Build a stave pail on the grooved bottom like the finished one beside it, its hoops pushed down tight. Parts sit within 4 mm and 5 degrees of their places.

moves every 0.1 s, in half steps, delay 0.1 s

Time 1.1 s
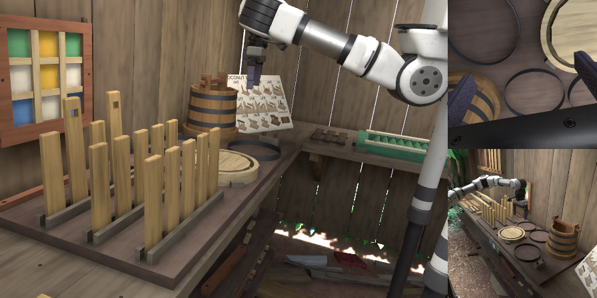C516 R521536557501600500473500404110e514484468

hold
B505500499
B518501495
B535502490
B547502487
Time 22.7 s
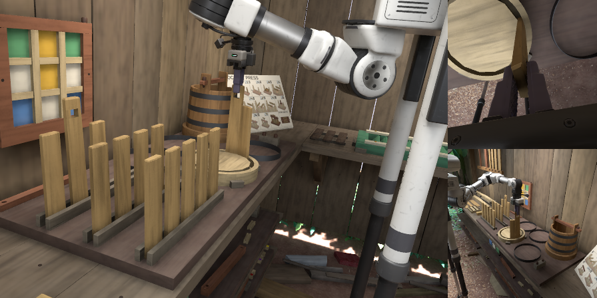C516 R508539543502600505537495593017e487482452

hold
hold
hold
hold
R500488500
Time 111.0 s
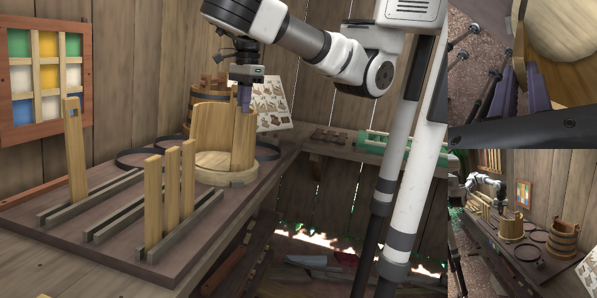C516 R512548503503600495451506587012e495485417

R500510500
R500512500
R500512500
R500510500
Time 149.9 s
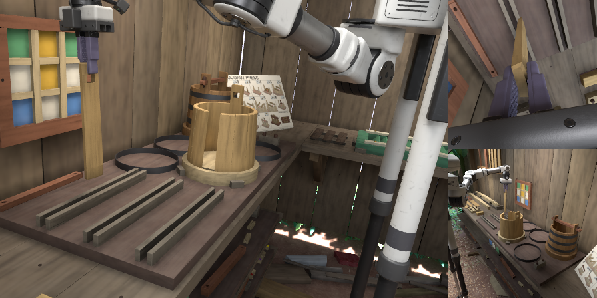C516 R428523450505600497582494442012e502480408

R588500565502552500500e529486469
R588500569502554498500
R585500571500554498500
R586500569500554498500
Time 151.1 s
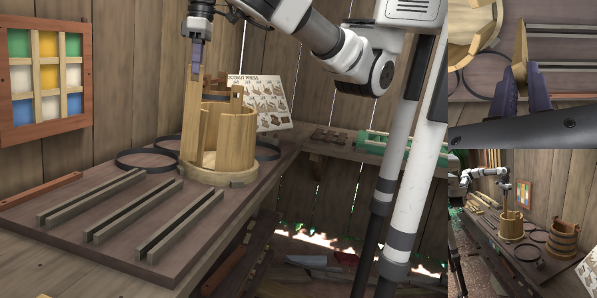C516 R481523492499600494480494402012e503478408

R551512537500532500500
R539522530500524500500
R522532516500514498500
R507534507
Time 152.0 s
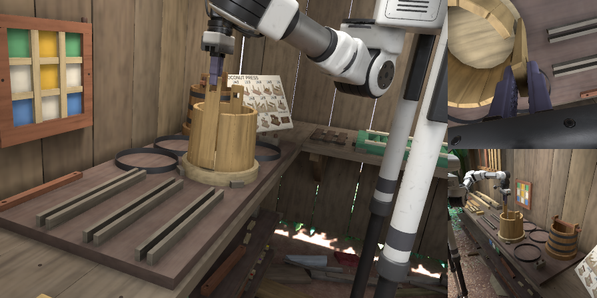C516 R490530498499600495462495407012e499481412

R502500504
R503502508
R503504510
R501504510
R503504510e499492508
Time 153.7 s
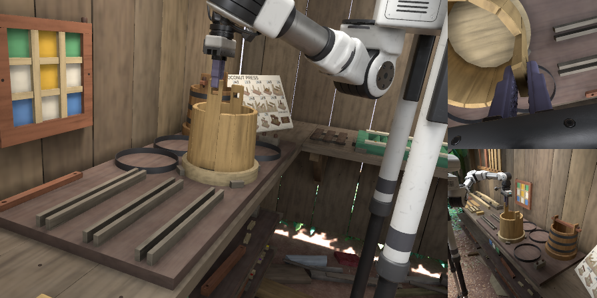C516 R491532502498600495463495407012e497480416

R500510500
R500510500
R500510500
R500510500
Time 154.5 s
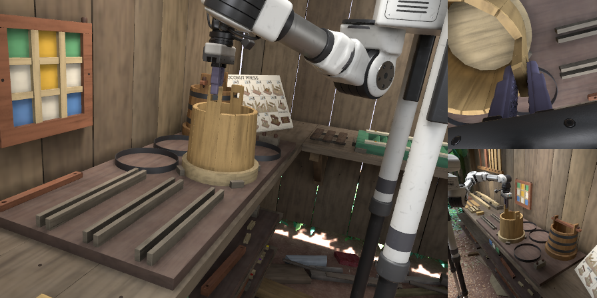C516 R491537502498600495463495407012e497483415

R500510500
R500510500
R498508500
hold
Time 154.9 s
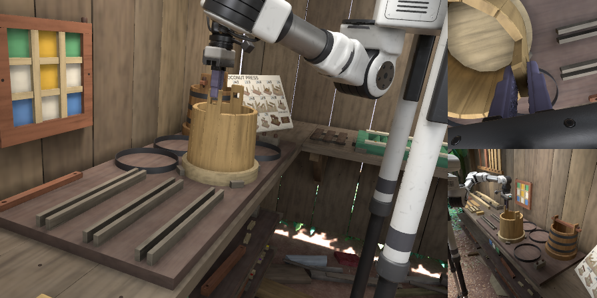C516 R491539502498600495463495407012e496484415

hold
R500500500
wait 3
R500500500500500500515
hold
hold
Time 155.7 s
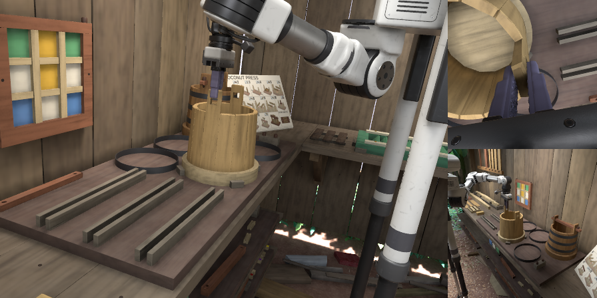C516 R491539502498600495463495407012e496484415

hold
hold
hold
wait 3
R498488502
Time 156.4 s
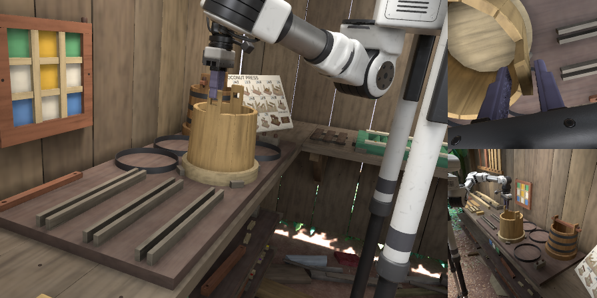C516 R491539502498600495463495407027e496484415

R498468502500498500492
R497456506500484500500
R497460512502464500500
R490472523502446498500
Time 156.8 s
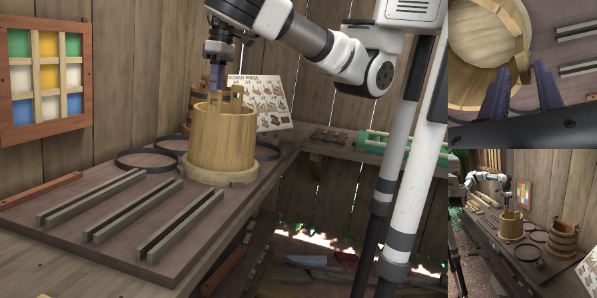C516 R491533503498600495470495405027e497479417

R482482536502436500500
R477492546502430500500e479500544
R475502552502430500500e475510546
R475512552504430500500
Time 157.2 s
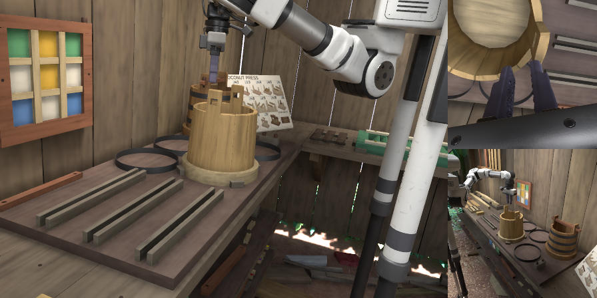C516 R487530511501600496517496401019e494477425

R475518552504428502500e481508544
R475520550502428502500e477522544
R475524550502430502500e481516544
R473526550502430502500
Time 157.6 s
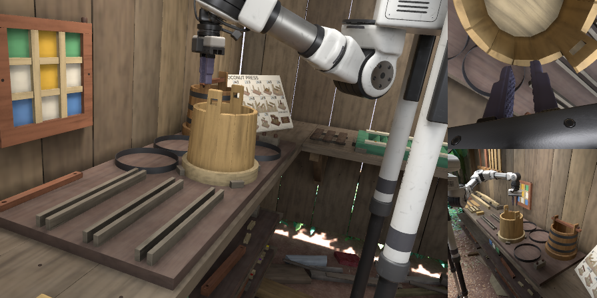C516 R482533522502600498563497423019e490480435

R475524550502430504500
R475524550502430504500
R475526550504430502500
R475528546504428502500
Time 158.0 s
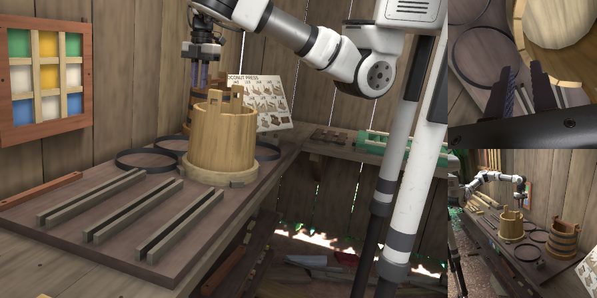C516 R476539532501600499593499463019e488479445

R478532542502428504500
R480538538500430504500
R483544530500430502500
R485550525500430502500
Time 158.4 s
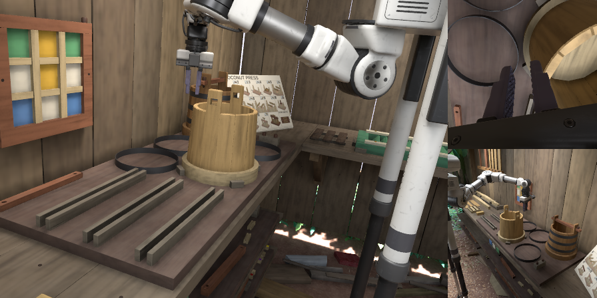C516 R472546541499600499599501514019e487480454

R488554521502430504500
R490556519500430504500
R490556519500428502500
R490556521500428502500
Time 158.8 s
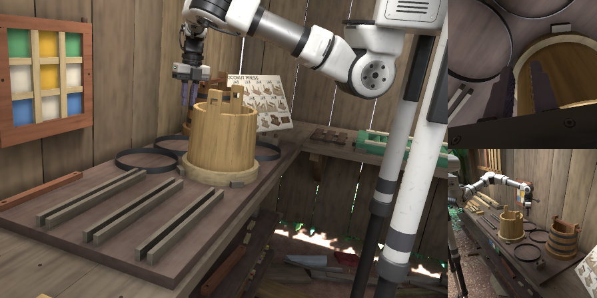C516 R469558545498600498579503561019e486483460

R490556519500430502500
R490556517500430502500
R490556517500430502500
R492554515498430502500
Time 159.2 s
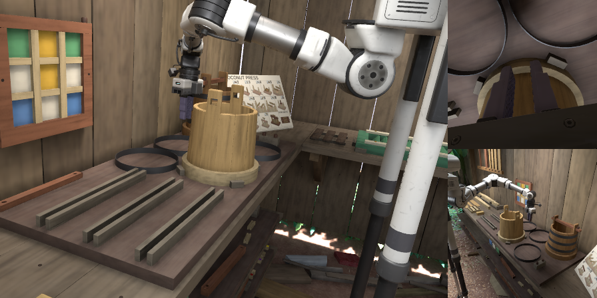C516 R467568549499600497545504589019e486486465

R495554512498434502500
R497550506500448500500
R498542502500466500500
R500528500500484500500
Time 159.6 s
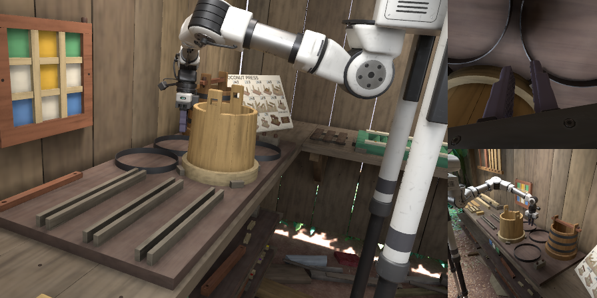C516 R466579551500600495500505600019e485491471

R500512502
R500502500
R500500500500500500500
hold
R500514498
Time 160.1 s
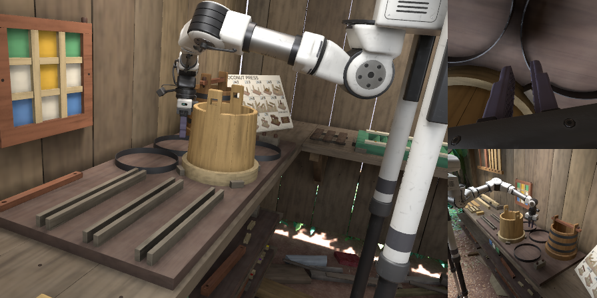C516 R466583551501600495493505600019e485493472

R500536496
R500552496
R500554498
R500548500
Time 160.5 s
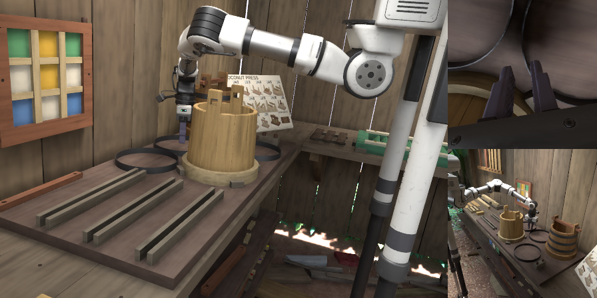C516 R466590551501600495493505600019e485497473

R500540500
R500526500
hold
hold
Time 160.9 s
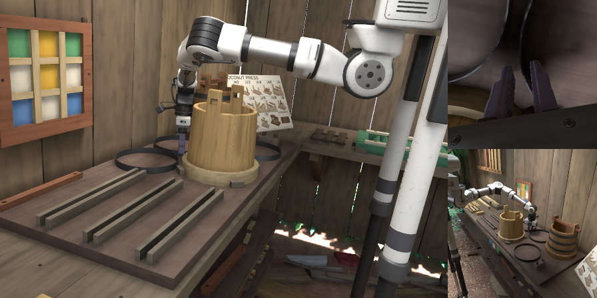C516 R466598551501600495493505600019e484502474

R500500500500500502481
hold
R500500500500500500500
hold
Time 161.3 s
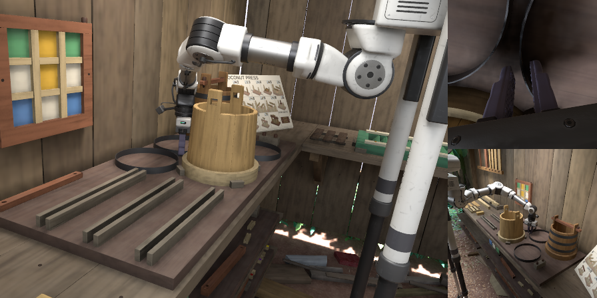C516 R466598551500600495493505600017e484501474

hold
hold
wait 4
R500498502
hold
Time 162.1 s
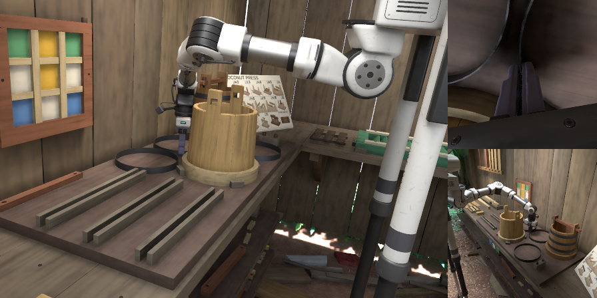C516 R466598551500600495493505600003e484501474

hold
hold
R500478500
R502456498
R505434492
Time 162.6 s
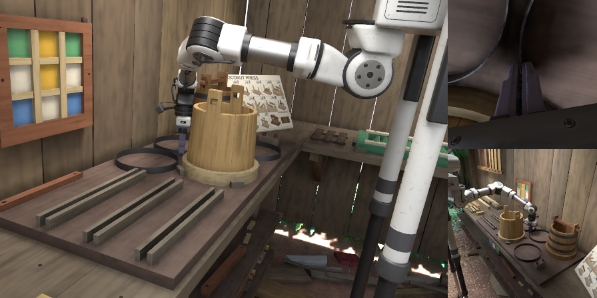C516 R466595551500600494493506600003e484499473

R510422485
R512418481
R512422479
R510426485
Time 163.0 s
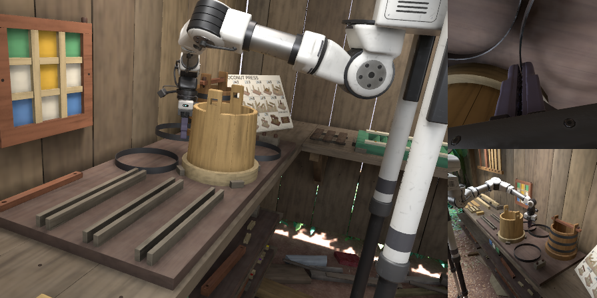C516 R468580548500600495493505600003e485488467

R505424492
R502416496
R502406496e506474479
R504398496e501492474
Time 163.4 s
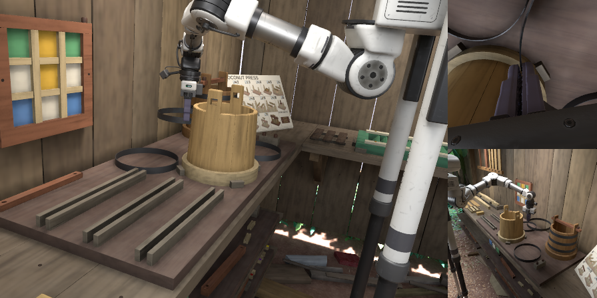C516 R469563546500600494493506600003e487480463

R503400492e498498476
R503406492e498502482
R503414492e501496488
R504434496500504500500
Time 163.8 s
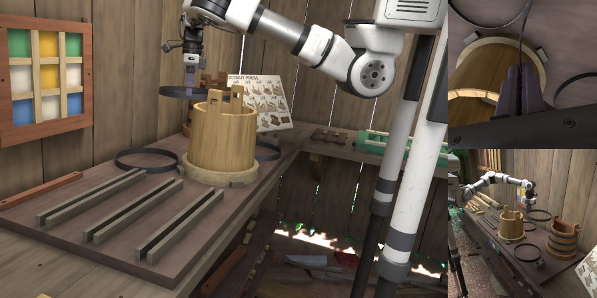C516 R470542544500600495493505600003e487480459

R502454498500510500500
R500472498500518500500
R500480498502526500500
R500480498502536500500
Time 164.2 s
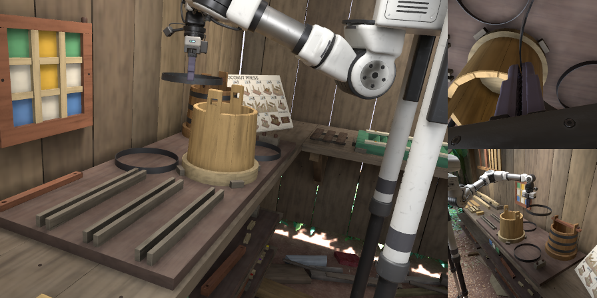C516 R470534544500600494500506600003e488477459

R500478498500542500500
R500476500500546500500
R500476498502546498500
R502476496502546498500
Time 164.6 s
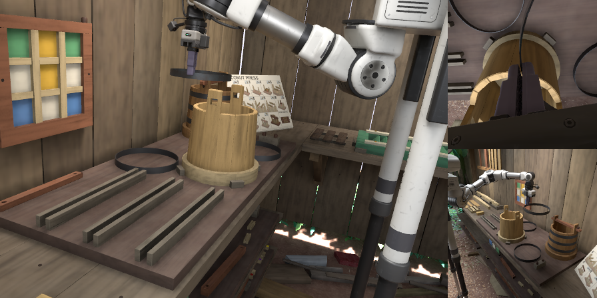C516 R470529543498600495533506594003e488477458

R502478496502546500500
R502480496500546500500
R505482494500546498500
R505486490500546498500
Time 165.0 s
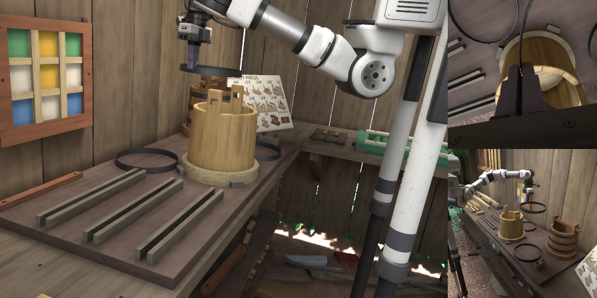C516 R470524542497600496563505578003e488477457

R505488488502546500500
R506492484502546500500
R508496485500546498500
R510498483500546498500
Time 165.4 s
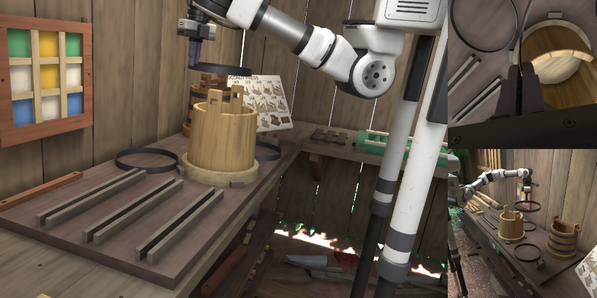C516 R472522540495600498585505552003e488478453

R510502481500546498500
R510502481500546498500e500502478
R510504483498546498500e502500478
R510506485500546498500
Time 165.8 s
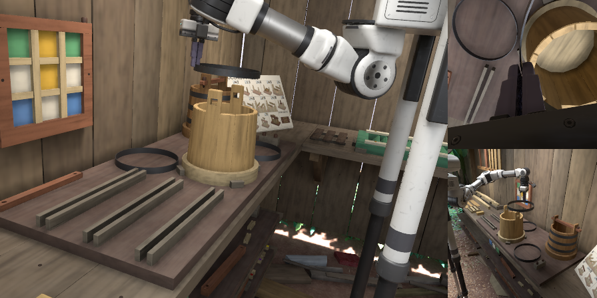C516 R473523536495600499597505524003e488479449

R507510487500546498500
R505512488500546498500
R505514490500544498500
R503514494500538498500
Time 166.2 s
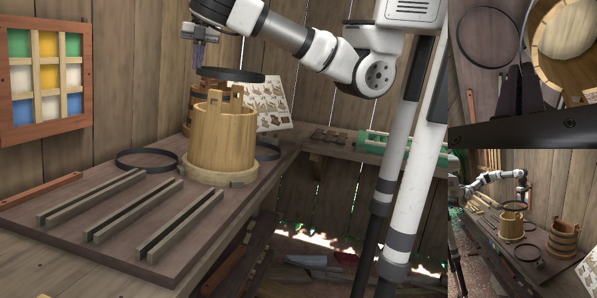C516 R475524533496600501599504490003e487481445

R502512496500532500500
R502510498498524500500
R502506498498516498500
R502504500500508498500
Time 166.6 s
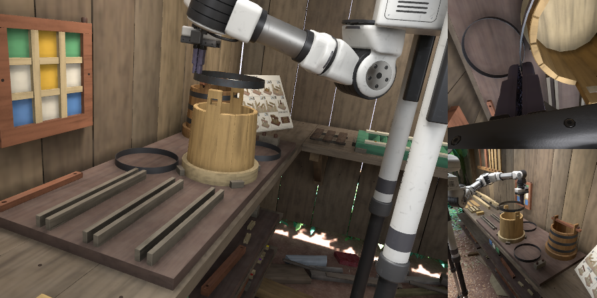C516 R475527532496600501594504465003e487485444

hold
hold
R500498500
R500500498498500500500
R498514496500500502500
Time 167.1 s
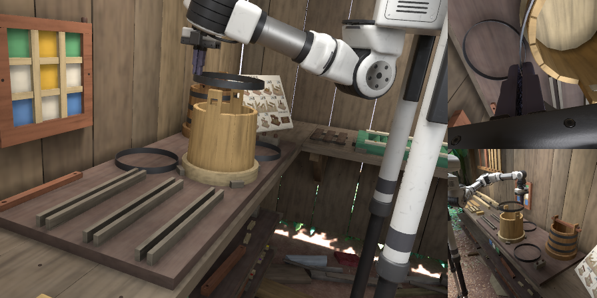C516 R476528532496600502593504463003e487485443

R498532496500498504500
R498550496
R500558498
R500554500500500500500
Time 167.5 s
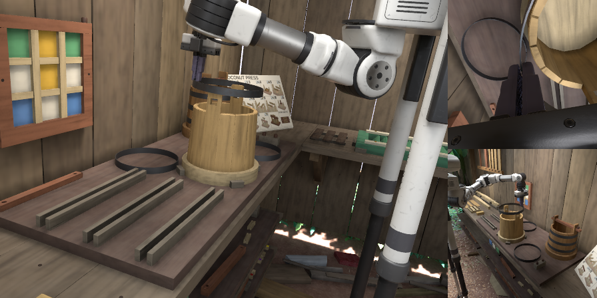C516 R475536532494600502593506464003e486489442

R500546500
R500534500500500500500
R502524500502500502500
R502516500503500506500
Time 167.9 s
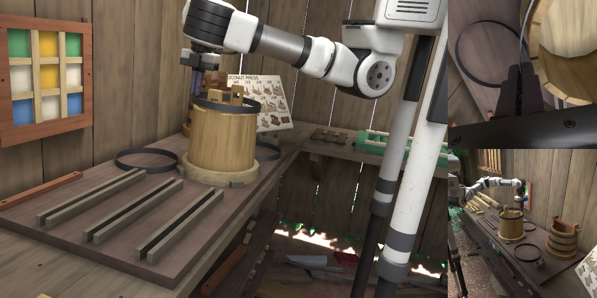C516 R475545532493600502593507464003e485493441

R502510498505500511500
R502508498506500517500
R500508500508500521500
R502506498508500521500
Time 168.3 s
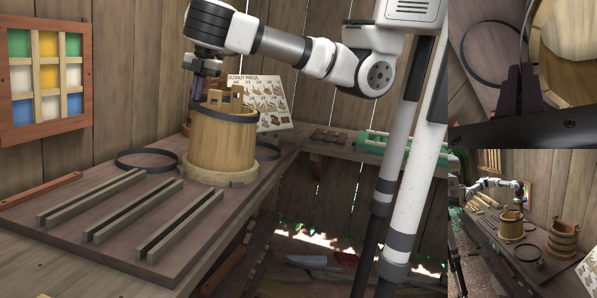C516 R476547532483598506592519465003e486492438

R506504497508500521500
R508500497508500517500
R508498497507500515500
R504498498505500513500
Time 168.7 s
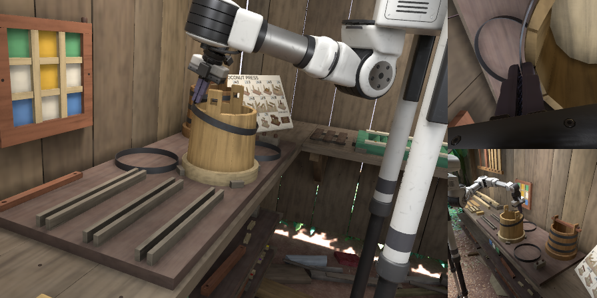C516 R477548531469594512588533466003e487491434

R502500498503500510500
R500500500501500506500
R500498500502500504500
R498498500
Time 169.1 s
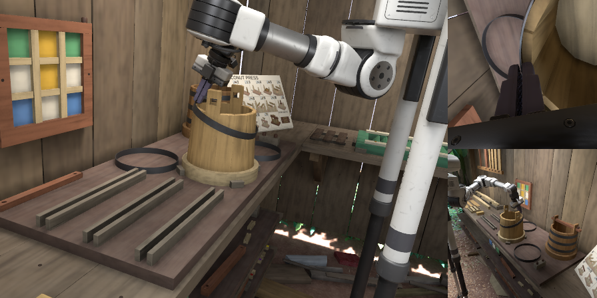C516 R478548531463592514586539467003e487490434

hold
hold
R498500500500500502511
hold
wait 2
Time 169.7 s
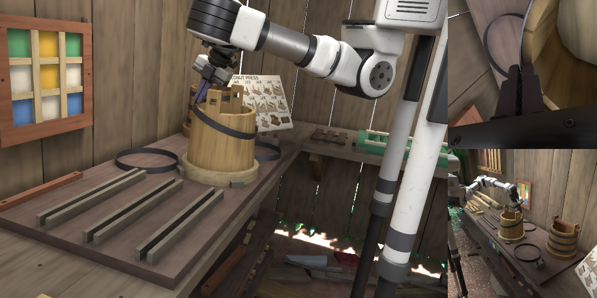C516 R477548531462592514585540467003e487490433

hold
hold
hold
hold
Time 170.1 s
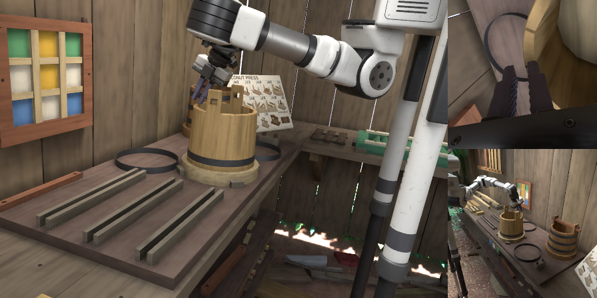C516 R477548531462591514585541467014e487490433

R504492500498498498500
R508478499494492495500
R504470498489478487500
R496474502480462476500
R487482507477450466486
